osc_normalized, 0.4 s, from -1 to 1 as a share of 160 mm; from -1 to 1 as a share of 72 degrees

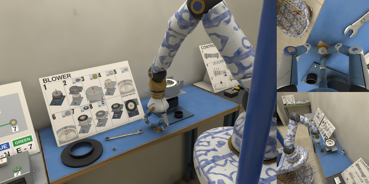R 379 203 835, 0 1 -100, 98 18 0, 26, tips 0 -21 133, 19 10 133, -18 11 133. Base. Camera -359 518 1351, 88 -28 -39, -33 -94 -7

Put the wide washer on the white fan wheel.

[0.002, 0.000, -0.044, 0.000, 0.000, 0.000, 0.63, 0.000, 0.000, 0.000, 0.000, 0.000, 0.000, 0.000, 0.000, 0.000, 0.000, 0.000, 0.000]
